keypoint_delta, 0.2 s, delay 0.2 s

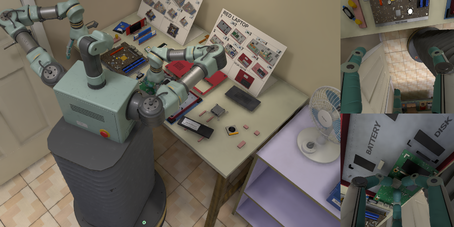R -61 1298 1173, -6 100 6, -71 0 -70, 22, tips 0 -19 133, 17 9 133, -17 9 133. L -417 1146 1288, 0 100 0, 92 0 -40, 142, tips 0 82 147, 71 -41 147, -71 -41 147. Base. Camera 2136, 1 79 61, 100 -1 0

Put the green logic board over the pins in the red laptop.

R501502500489500489511500510t500514490i483490486m518487484 L500500500 B500500500
